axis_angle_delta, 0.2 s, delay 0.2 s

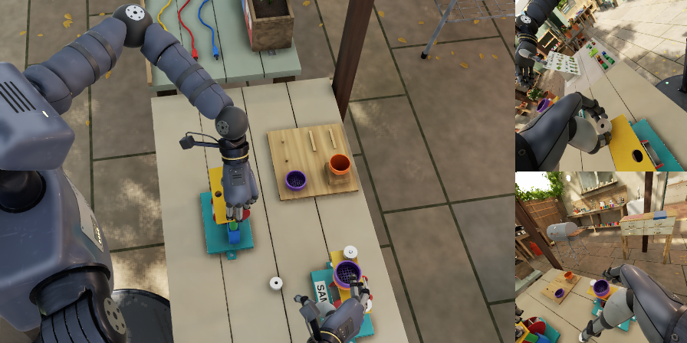R 500 -262 303, 7 76 -64, 100 -9 0, 96, tips 15 -12 123, 21 106 124, 4 106 125, -13 107 122, -28 104 102. L 423 35 189, 0 -1 -100, 26 96 -1, 22, tips 16 -27 124, 24 -64 125, 6 -65 126, -10 -43 56, -22 -41 51. Base. Camera 189 -553 1403, 23 46 -86, 91 -41 2

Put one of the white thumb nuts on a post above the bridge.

right position: 0.0 0.0 0.0
left position: -0.1 0.0 -0.8; gripper: 0.7; thumb: 0.1 -1.6 -0.4; index: -0.1 0.7 -0.2; middle: 0.0 0.9 -0.3; ring: 0.0 0.0 0.0; little: 0.0 0.0 0.0
base: 0.0 0.0 0.0
